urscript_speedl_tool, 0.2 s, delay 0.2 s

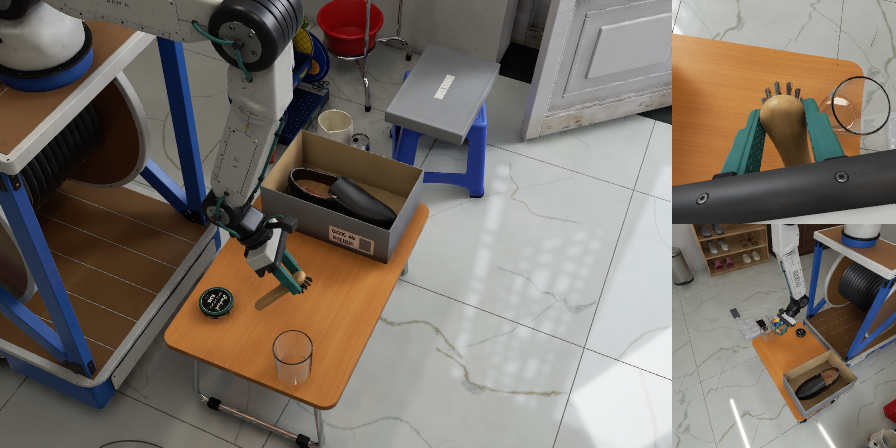R -65 1314 986, 56 80 -23, -10 -21 -97, 36. Camera 1749, 1 76 65, 100 -1 0

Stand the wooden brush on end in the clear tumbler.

speedl(in_tool([0.000, 0.000, 0.000, 0.00, 0.00, 0.00]), a=5)
rq_move(254)
